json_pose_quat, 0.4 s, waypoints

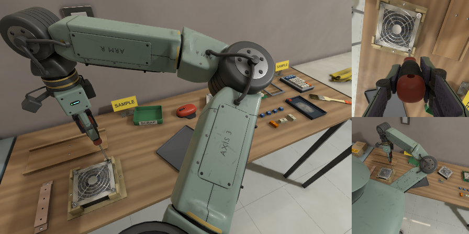R 593 92 204, 0 0 -100, 95 30 0, 31. Base. Head -20 44. Camera 233 -28 539, 68 -25 -69, -34 -94 0
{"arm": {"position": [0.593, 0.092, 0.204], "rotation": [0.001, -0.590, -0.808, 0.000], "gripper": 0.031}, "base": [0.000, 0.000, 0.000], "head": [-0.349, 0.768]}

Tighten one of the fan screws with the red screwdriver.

{"arm": {"position": [0.596, 0.089, 0.202], "rotation": [0.000, -0.898, -0.439, -0.001], "gripper": 0.022}, "base": [-0.001, 0.000, 0.000]}
